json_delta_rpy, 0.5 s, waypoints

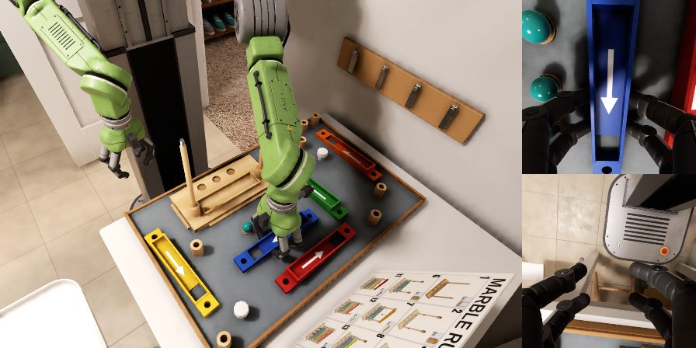R 134 -190 817, -9 -2 -100, -16 99 0, 44, tips 18 -30 147, 18 30 147, -18 30 147, -18 -30 147. L 508 -22 784, 0 0 -100, 100 -1 0, 32, tips 18 24 146, 18 -24 147, -18 -24 147, -18 24 146. Base. Camera 751 -304 1446, -48 44 -76, 62 78 6

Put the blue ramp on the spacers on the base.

{"right": {"position": {"x": 0.2, "y": 0.0, "z": 0.0}, "thumb": {"thumb_x": 0.0, "thumb_y": -0.4, "thumb_z": 0.3}, "index": {"index_x": 0.0, "index_y": 0.4, "index_z": 0.1}, "middle": {"middle_x": 0.0, "middle_y": 0.4, "middle_z": 0.1}, "ring": {"ring_x": 0.0, "ring_y": -0.4, "ring_z": 0.1}}, "left": {"position": {"x": 0.2, "y": -0.3, "z": 11.4}, "grip": 0.13, "thumb": {"thumb_x": 0.0, "thumb_y": -24.3, "thumb_z": -9.1}, "index": {"index_x": 0.0, "index_y": 32.4, "index_z": -14.4}, "middle": {"middle_x": 0.0, "middle_y": 31.6, "middle_z": -14.6}, "ring": {"ring_x": 0.0, "ring_y": -31.1, "ring_z": -13.7}}, "base": {"forward": 0.1, "left": 0.0, "turn_left": 0.0}}
